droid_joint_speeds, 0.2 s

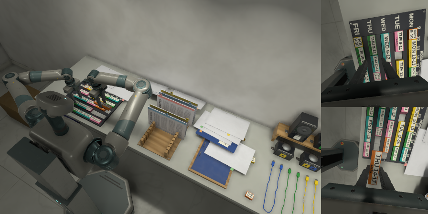R joints 102 -2 -93 101 102 -86 12, 454 139 187, -1 -2 -100, 100 0 -1, 35. L joints 81 75 -86 125 -94 88 -39, 454 409 88, 0 0 -100, 100 1 0, 54. Torso joints 648. Base. Camera -235 -694 1387, 56 29 -77, 48 -88 2

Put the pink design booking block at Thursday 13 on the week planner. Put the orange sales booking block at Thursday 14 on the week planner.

[-0.26, -0.38, -0.23, -0.40, -0.24, 0.16, -0.07, 0.80, -0.03, 0.20, 0.03, -0.16, 0.02, -0.03, -0.36, 0.58, 0.000, 0.000, 0.000, 0.00]
